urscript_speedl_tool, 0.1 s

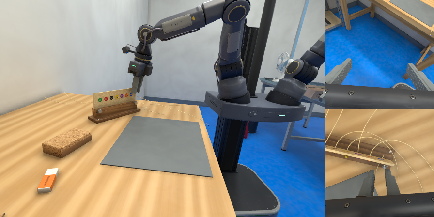R -100 174 763, -18 98 7, 37 0 93, 20. L 650 139 628, -69 60 -39, -55 -10 83, 110. Camera 1077, 2 31 95, 100 -7 0

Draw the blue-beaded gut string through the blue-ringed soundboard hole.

speedl(in_tool([0.089, 0.016, -0.078, -0.11, -0.11, 0.57]), a=5) # right
rq_move(209) # right
speedl(in_tool([0.000, 0.000, 0.000, 0.00, 0.00, 0.00]), a=5) # left
rq_move(0) # left
